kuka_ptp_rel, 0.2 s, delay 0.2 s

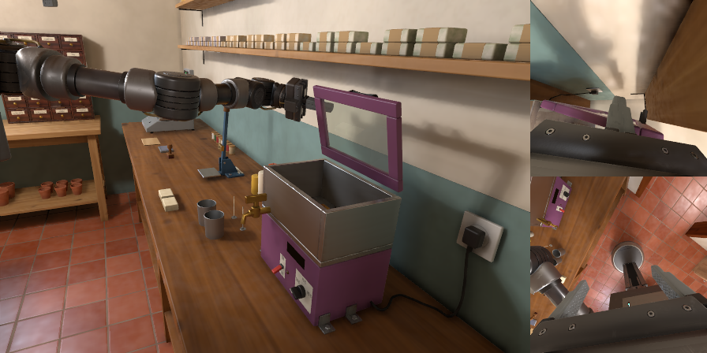R joints 168 -12 -133 82 -6 80 -138, 382 71 650, 0 0 -100, 0 -100 0, 110. L joints 83 12 91 66 0 -84 -20, 729 646 439, 99 -11 -12, 8 -33 94, 0. Torso joints 882. Camera 890 -293 592, -32 88 -36, 94 35 3

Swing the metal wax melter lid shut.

R: PTP_REL {A1 -0.25, A2 -0.43, A3 0.05, A4 -0.62, A5 -0.05, A6 0.26, A7 0.11}
L: PTP_REL {A1 -6.31, A2 -3.92, A3 -8.69, A4 9.87, A5 0.65, A6 -3.96, A7 3.17}
